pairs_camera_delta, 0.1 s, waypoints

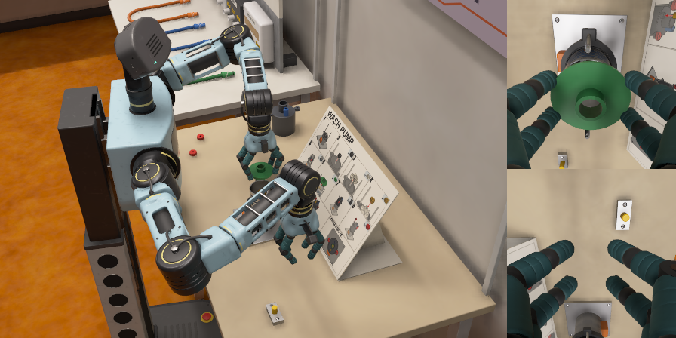R 107 193 1472, 4 78 63, -95 22 -21, 27, tips 19 -22 131, 19 21 131, -19 21 131, -19 -21 131. L 21 0 1736, 4 77 63, 95 -23 22, 54, tips 19 34 131, 19 -36 131, -19 -36 131, -19 35 131. Base. Camera 1277, -4 -78 -62

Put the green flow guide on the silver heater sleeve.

R: position x=+0 y=-1 z=+1 grip=+1 thumb thumb_x=+0 thumb_y=+0 thumb_z=+0 index index_x=+0 index_y=+1 index_z=+0 middle middle_x=+0 middle_y=-1 middle_z=+0 ring ring_x=+0 ring_y=+0 ring_z=+0 | L: position x=+1 y=+31 z=+6 rotation rx=-0.9 ry=+0.2 rz=+0.0 grip=-14 thumb thumb_x=+0 thumb_y=-8 thumb_z=-1 index index_x=+0 index_y=+14 index_z=-2 middle middle_x=+0 middle_y=+15 middle_z=-2 ring ring_x=+0 ring_y=-13 ring_z=-2
